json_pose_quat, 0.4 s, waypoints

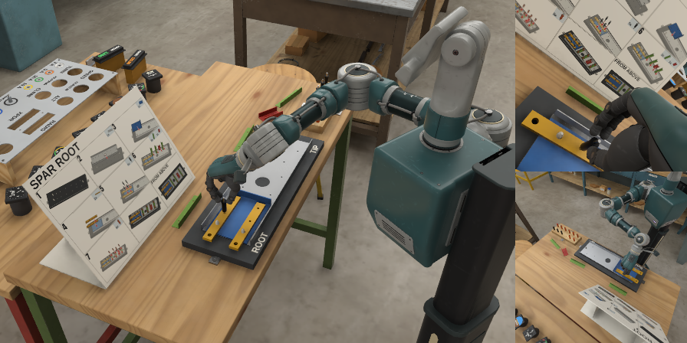R 432 262 89, 3 1 -100, 86 51 3, 13, tips 15 31 124, 23 57 124, 6 61 125, -10 42 57, -22 41 51. Base. Camera -437 768 1013, 63 -44 -64, -58 -82 0
{"arm": {"position": [0.432, 0.262, 0.089], "rotation": [0.011, 0.495, 0.869, 0.012], "gripper": 0.013, "thumb": [0.015, 0.031, 0.124], "index": [0.023, 0.057, 0.124], "middle": [0.006, 0.061, 0.125], "ring": [-0.010, 0.042, 0.057], "little": [-0.022, 0.041, 0.051]}, "base": [0.000, 0.000, 0.000]}

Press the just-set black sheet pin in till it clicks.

{"arm": {"position": [0.417, 0.251, 0.101], "rotation": [-0.003, 0.495, 0.869, -0.005], "gripper": 0.025, "thumb": [0.015, 0.027, 0.124], "index": [0.023, 0.067, 0.125], "middle": [0.006, 0.067, 0.125], "ring": [-0.010, 0.040, 0.065], "little": [-0.021, 0.039, 0.059]}}
